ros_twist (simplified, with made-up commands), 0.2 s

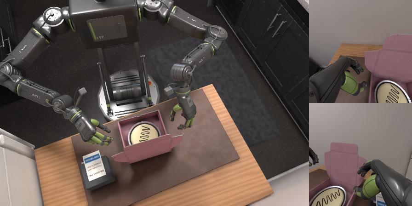R 572 -64 200, 27 67 -69, 88 12 47, 38, tips 15 21 124, 24 73 125, 6 74 125, -10 40 66, -21 39 59. L 568 223 195, 21 -46 -86, -79 -60 12, 29, tips 16 -26 123, 23 -70 125, 6 -71 124, -10 -40 65, -21 -39 59. Camera 882 89 1139, -41 6 -91, 18 98 -2

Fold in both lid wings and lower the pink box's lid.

right_twist: {linear: {x: 0.083, y: -0.082, z: 0.061}, angular: {x: 0.36, y: 0.52, z: -0.34}}
right_gripper: {position: 0.038}
right_thumb: {thumb_x: 0.000, thumb_y: 0.000, thumb_z: 0.000}
right_index: {index_x: 0.000, index_y: 0.000, index_z: 0.000}
right_middle: {middle_x: 0.000, middle_y: 0.000, middle_z: 0.000}
right_ring: {ring_x: 0.000, ring_y: 0.000, ring_z: 0.000}
right_little: {little_x: 0.000, little_y: 0.000, little_z: 0.000}
left_twist: {linear: {x: -0.006, y: 0.102, z: 0.078}, angular: {x: -0.35, y: -0.40, z: -0.19}}
left_gripper: {position: 0.040}
left_thumb: {thumb_x: 0.000, thumb_y: 0.037, thumb_z: 0.006}
left_index: {index_x: 0.003, index_y: -0.018, index_z: 0.002}
left_middle: {middle_x: 0.002, middle_y: -0.016, middle_z: 0.003}
left_ring: {ring_x: 0.000, ring_y: 0.000, ring_z: 0.000}
left_little: {little_x: -0.001, little_y: 0.000, little_z: 0.008}
